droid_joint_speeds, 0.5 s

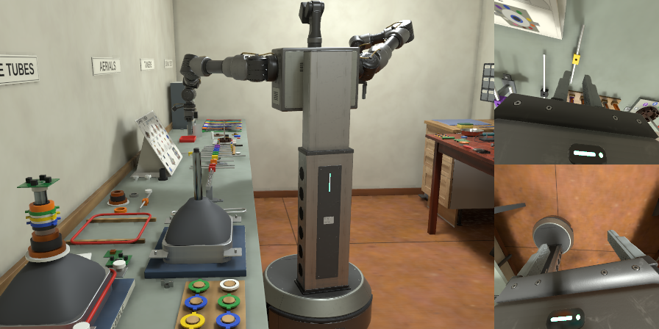R joints 136 52 -128 132 -73 20 156, 398 -358 312, 0 0 -100, 11 -99 0, 110. L joints 96 49 -120 64 -68 14 6, 567 534 135, 0 0 -100, 98 -19 0, 25. Torso joints 757. Base. Camera -1882 684 516, 96 -18 -23, -19 -98 -2

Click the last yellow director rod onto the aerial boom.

[0.00, 0.00, 0.00, 0.00, 0.00, 0.00, 0.00, 0.00, -0.25, -0.05, 0.02, -0.15, 0.19, -0.01, -0.02, 0.78, 0.000, 0.000, 0.000, 0.000]
